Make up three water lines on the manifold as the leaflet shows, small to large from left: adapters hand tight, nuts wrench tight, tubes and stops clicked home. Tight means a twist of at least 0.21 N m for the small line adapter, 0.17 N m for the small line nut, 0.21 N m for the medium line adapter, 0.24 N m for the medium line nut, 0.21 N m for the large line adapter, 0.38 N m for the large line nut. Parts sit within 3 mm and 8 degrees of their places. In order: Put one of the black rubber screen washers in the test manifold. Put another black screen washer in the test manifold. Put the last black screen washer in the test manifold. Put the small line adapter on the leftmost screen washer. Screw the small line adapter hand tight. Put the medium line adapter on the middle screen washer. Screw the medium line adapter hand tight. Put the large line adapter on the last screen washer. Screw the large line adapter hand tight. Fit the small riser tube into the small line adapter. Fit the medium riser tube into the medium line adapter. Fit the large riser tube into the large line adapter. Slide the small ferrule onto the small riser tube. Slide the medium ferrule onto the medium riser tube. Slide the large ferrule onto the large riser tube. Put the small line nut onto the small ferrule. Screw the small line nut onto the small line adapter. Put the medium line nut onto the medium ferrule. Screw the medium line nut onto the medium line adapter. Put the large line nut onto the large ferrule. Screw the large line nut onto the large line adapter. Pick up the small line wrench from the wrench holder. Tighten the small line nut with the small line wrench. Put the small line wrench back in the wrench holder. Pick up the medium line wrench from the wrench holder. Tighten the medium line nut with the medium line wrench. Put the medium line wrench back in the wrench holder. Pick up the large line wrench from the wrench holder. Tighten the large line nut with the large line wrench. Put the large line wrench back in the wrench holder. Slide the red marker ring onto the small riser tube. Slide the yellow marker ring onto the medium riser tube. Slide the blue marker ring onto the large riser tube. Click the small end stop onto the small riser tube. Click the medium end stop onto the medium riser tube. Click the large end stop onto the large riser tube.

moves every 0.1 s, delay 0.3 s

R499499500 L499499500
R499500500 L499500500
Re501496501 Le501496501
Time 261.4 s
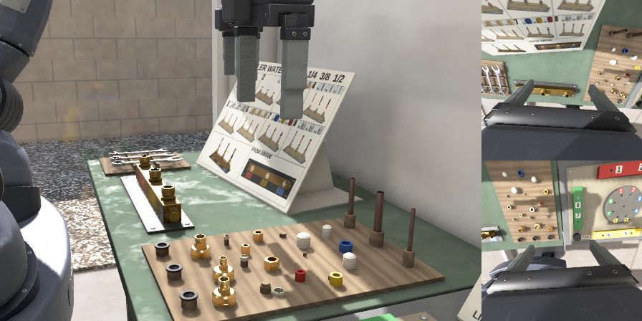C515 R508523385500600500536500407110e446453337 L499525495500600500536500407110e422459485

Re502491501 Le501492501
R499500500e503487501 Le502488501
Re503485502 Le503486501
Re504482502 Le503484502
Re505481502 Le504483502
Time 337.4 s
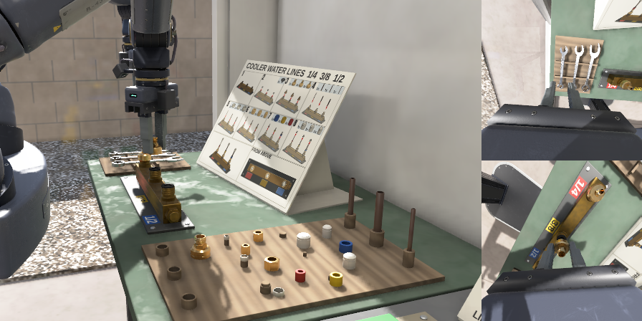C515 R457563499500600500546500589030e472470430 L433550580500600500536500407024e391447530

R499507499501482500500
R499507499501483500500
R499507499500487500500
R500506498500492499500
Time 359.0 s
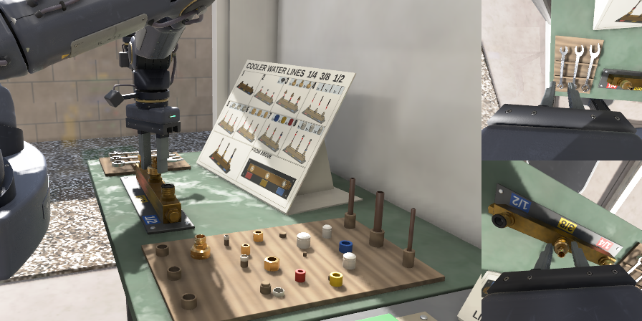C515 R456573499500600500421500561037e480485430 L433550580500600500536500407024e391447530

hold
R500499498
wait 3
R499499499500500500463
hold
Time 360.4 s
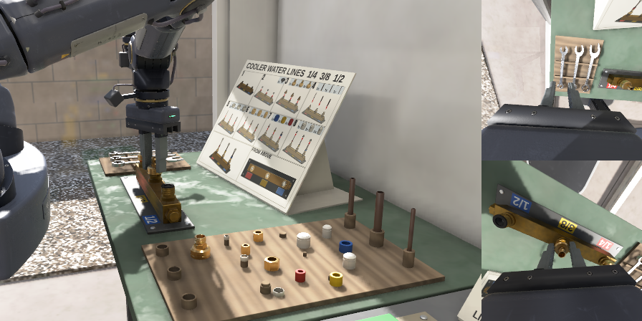C515 R456573499500600500421500561030e480485430 L433550580500600500536500407024e391447530

R500501499500555500500e493491504
R500501499500556500500
R500501499500557500500
R500501498500557500500e491490505
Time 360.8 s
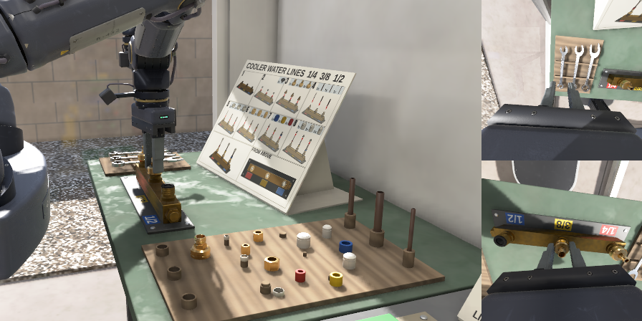C515 R456573499500600500454500589030e479482431 L432550580500600500536500407024e391447530

R500501498500557500500
R500501498499556500500
R500501498499556500500
R500501497499556500500e489490506
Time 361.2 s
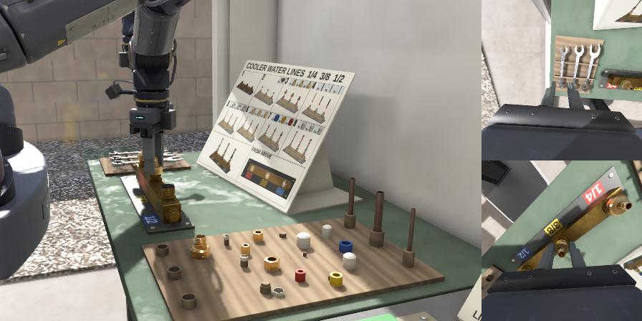C515 R456573499500600500535500594030e475478432 L433550580500600500536500407024e391447530

R499501497499556500500
R499501497499556500500
R499501497499555500500
R498501497500555500500e487492506
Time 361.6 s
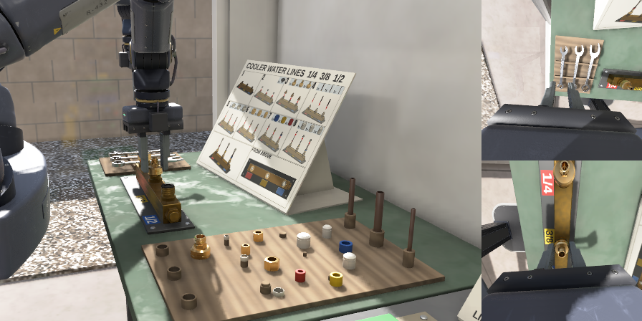C515 R456573500500600500593500537030e470472434 L433550580500600500536500407024e391447530

R498501497500556500500
R498501497499555501500
R498501497499556501500
R497501497500556500500
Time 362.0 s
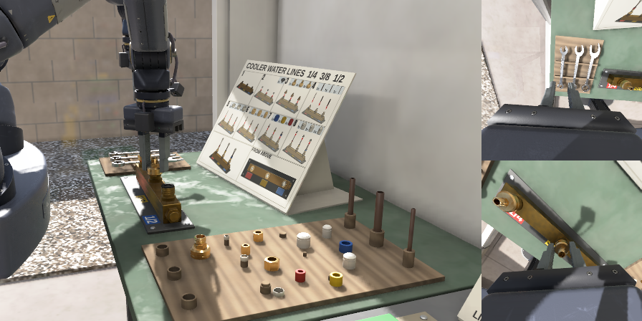C515 R457573500500600500590500456030e464467437 L433550580500600500536500407024e391447530

R497500498500555500500
R498500498500555500500
R500500498500556500500e483496508
R500500498500559500500
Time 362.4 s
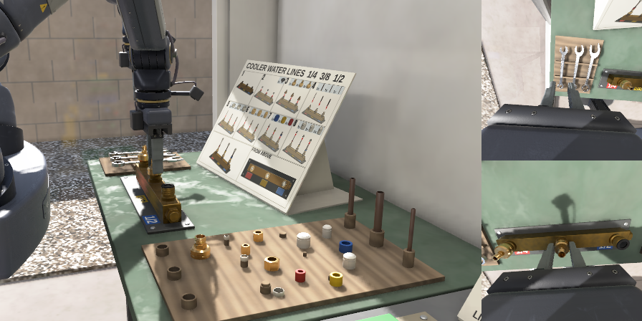C515 R457573499500600500528500404030e456463440 L433550580500600500536500407024e391447530

R499500498500558500500
R499500498500557500500
R499500498500556500500
R499500498500545500500
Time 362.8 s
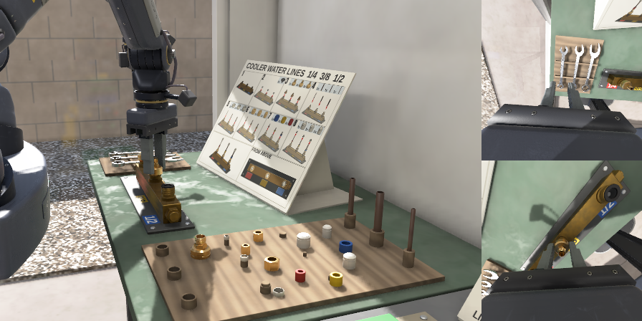C515 R457574499500600500449500414030e448461443 L433550580500600499536500407024e391447530

R499499498500523500500
R499499498500507500500
hold
hold
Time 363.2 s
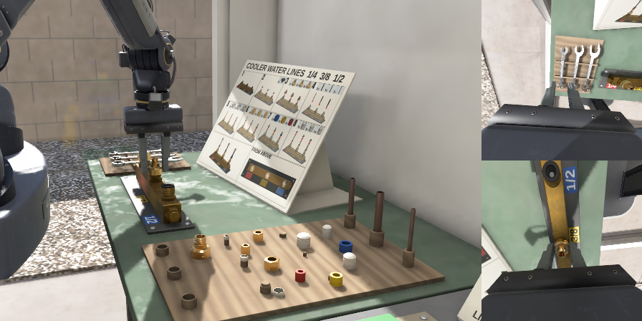C515 R457574499500600500404500473030e440459446 L433550580500600500536500407024e391447530

R499499499500500500514
R499499499500500500513
hold
hold
hold
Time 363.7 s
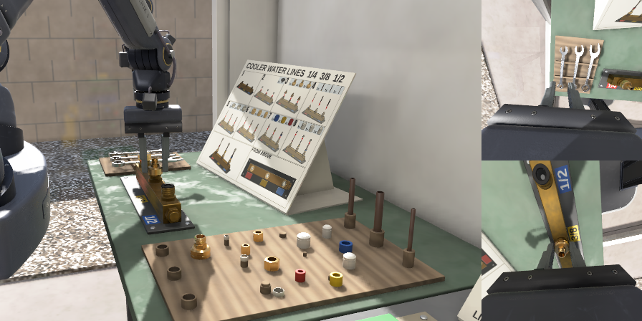C515 R457574499500600500402500479030e439459446 L433550580500600500536500407024e391447530

hold
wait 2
R499492499500496500500
R499483499500491500500
R500476498500486500500e506489486
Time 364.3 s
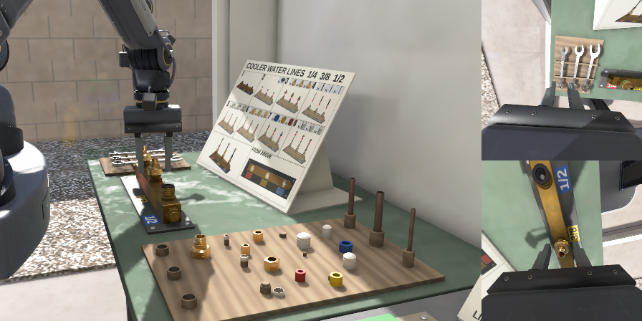C515 R457574499500600500402500479043e439459446 L433550580500600500536500407024e391447530

R501474495500483500500
R503475492500482500500
R504481488500482500500
R505488484500482500500
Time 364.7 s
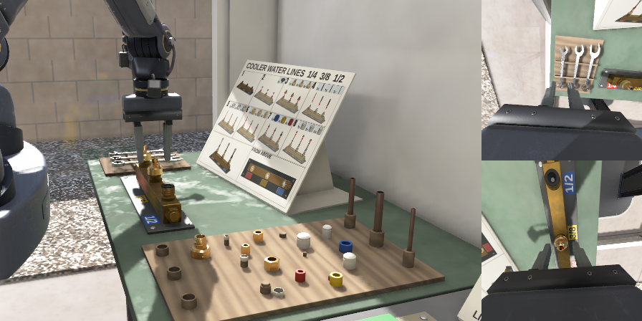C515 R457566499500600500407500464043e440456443 L433550580500600500536500407024e391447530

R507493479500481500500
R509499476500482500500
R511504473500482500500
R511507470500481500500
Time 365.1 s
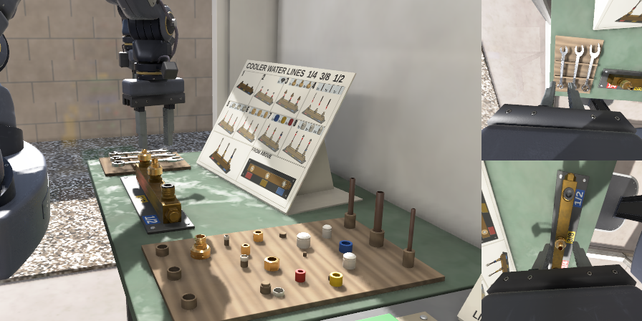C515 R459559494500600500420500440043e443451436 L433550580500600499536500407024e391447530

R511508468500481500500
R511508469500482500500
R512508469500482500500
R512509469500481500500
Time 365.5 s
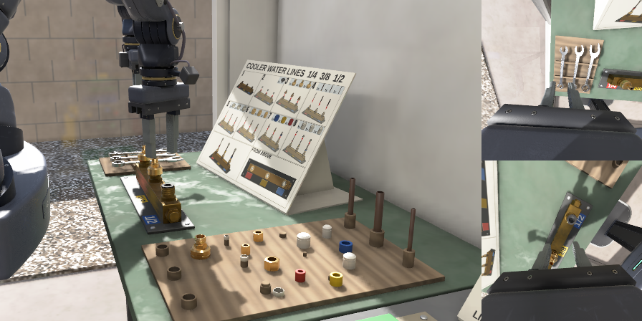C515 R464561482500600500440500420043e448449428 L433550580500600499536500407024e391447530

R512508469500481500500
R512508469500482500500
R512508469500482500500
R512509468499481500500e517503479
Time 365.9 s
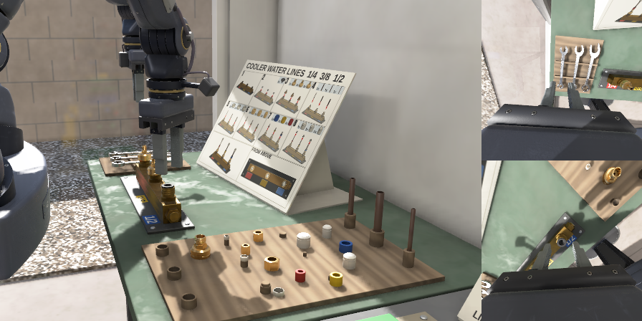C515 R469565469500600501464500407043e454448420 L433550580500600499536500407024e391447530

R512509469500481500500
R512508469500482500500
R511508469500482500500
R512508469500482500500
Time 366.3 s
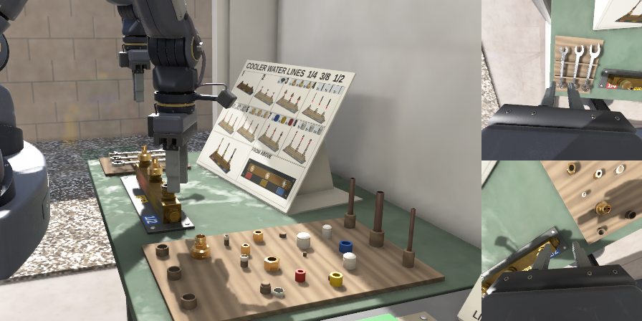C515 R475569456500600500492500400043e461448411 L433550580500600500536500407024e391447530

R512509469500482500500
R512509468500481500500
R511508469500481499500
R510506474500485499500
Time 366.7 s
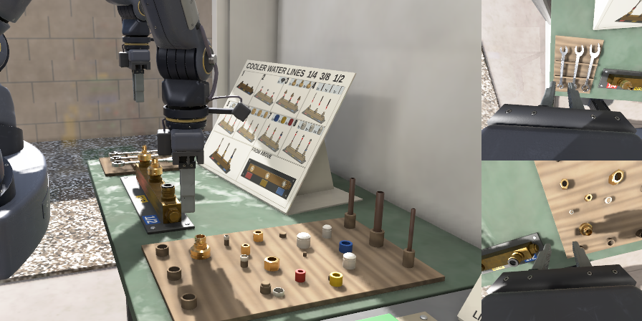C515 R480573443499600500519500402043e466449402 L433550580500600499536500407024e391447531

R507505481499489500500
R504503489499494500500
R501501496500498500500
hold
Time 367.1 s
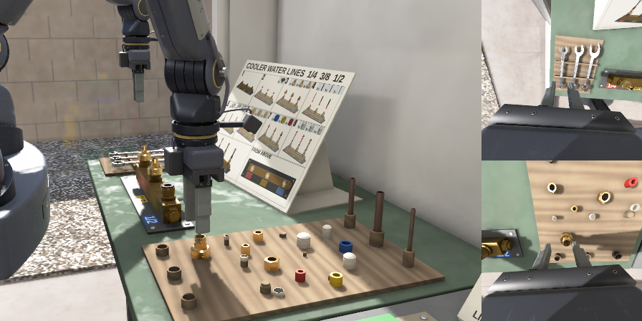C515 R485576432500600500543500409043e470451393 L433550580500600500536500407024e391447531

R499499500
hold
hold
R499504499
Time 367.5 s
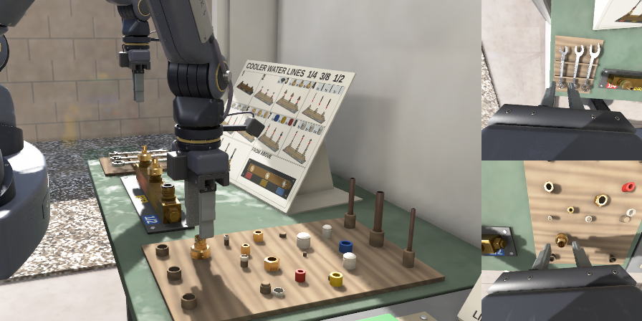C515 R486577430500600500546500411043e471452391 L433550580500600500536500407024e391447530

R499509499
R500515499
R500518499
R499516500
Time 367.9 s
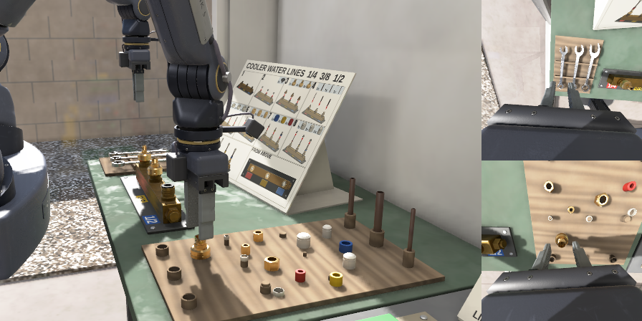C515 R485578430500600500546500411043e471452392 L433549580500600500536500407024e391447530

R499512500
hold
hold
hold
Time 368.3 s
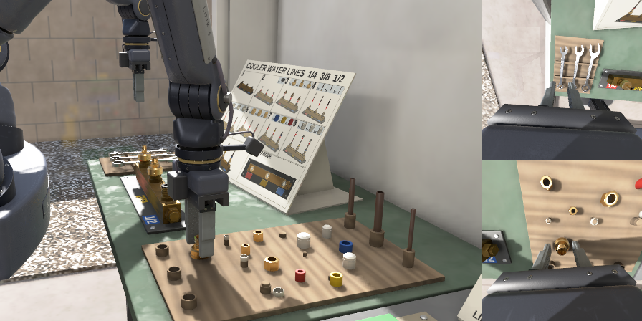C515 R486585431500600500546500411043e474456397 L433550580500600500536500407024e391447530

R500500499500500500460
R500500499500500500460
R499500499500500500460
hold
R499499499500500500464
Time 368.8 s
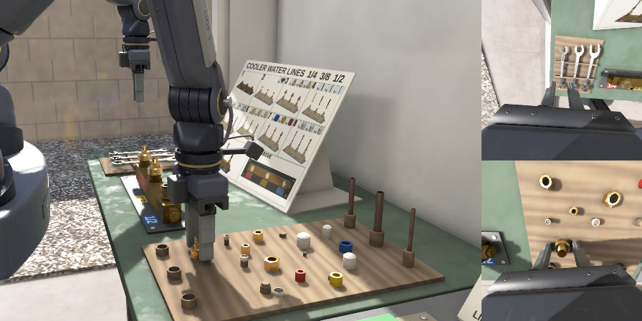C515 R486586431500600500546500411043e475457398 L433550580500600500536500407024e391447530

hold
hold
hold
hold
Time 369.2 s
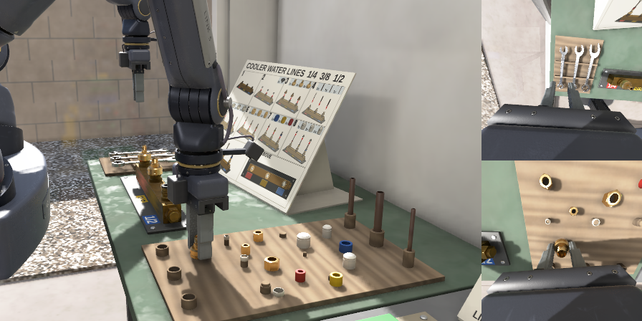C515 R486586430499600500546500411030e475457398 L433550580500600500536500407024e391447530

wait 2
R499492500500499500500
R499483501500497500500
R497475504500492500500
R495473508500487500500
R494478512500484500500
R494484513500482500500
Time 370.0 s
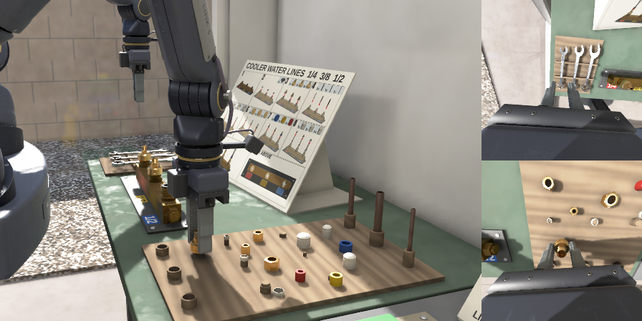C515 R485583431500600500547500412030e474455396 L433550580500600500536500407024e391447530

R494489513500482500500
R494491513501481500500
R493493513501481500500e504503499
R493495513500481500500e505504501
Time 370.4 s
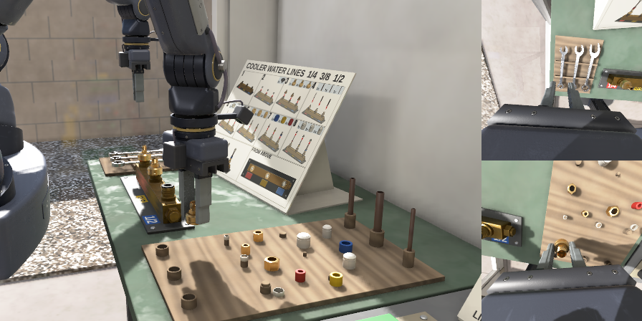C515 R483573436500600499566500425030e470451392 L433550580500600500536500407024e391447530

R494496513500482500500
R494496513500482500500
R493495513500481500500
R493495513501481500500
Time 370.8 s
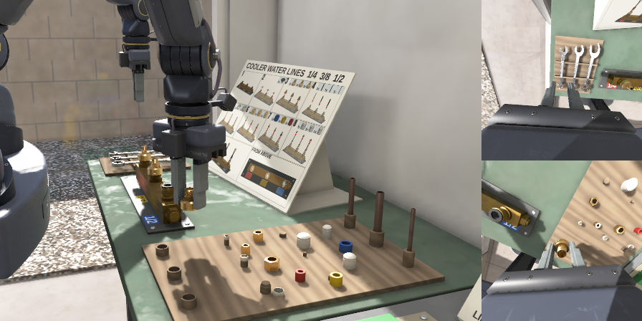C515 R481570442500600500584500446030e471452392 L433549580500600500536500407024e391447531

R494496513501481500500
R494496512500482500500
R493496513500481500500
R493496513500481500500
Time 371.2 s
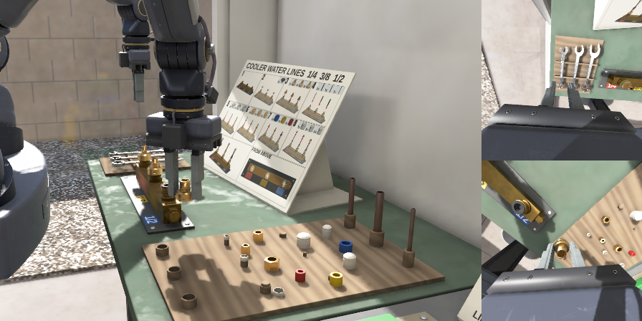C515 R478569448500600500596500472030e472453394 L433550580500600500536500407024e391447531

R493495514500481500500
R494495513500482500500
R494495513501481500500
R494496513501481500500
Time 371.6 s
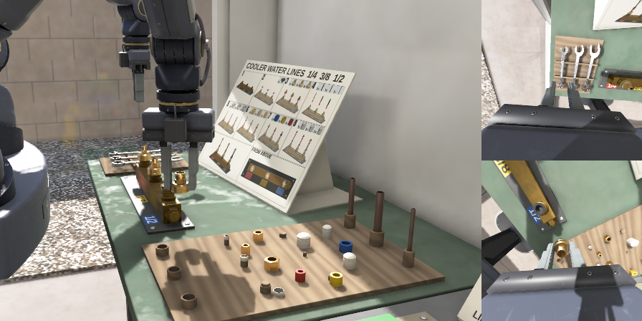C515 R475567453500600500600500500030e473455397 L433550580500600500536500407024e391447530

R494496513500482500500
R493496513500482500500
R493495512500481499500
R493495512500481499500
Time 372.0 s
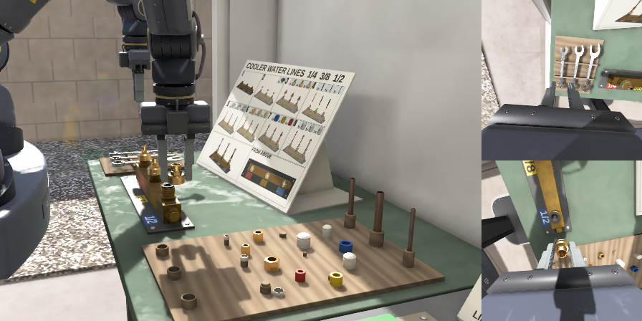C515 R473566460500600500596500527030e474456399 L433550580500600500536500407024e391447530

R494496513500482500500
R494496513501482500500e506509506
R494496511501483500500
R495496509500486500500
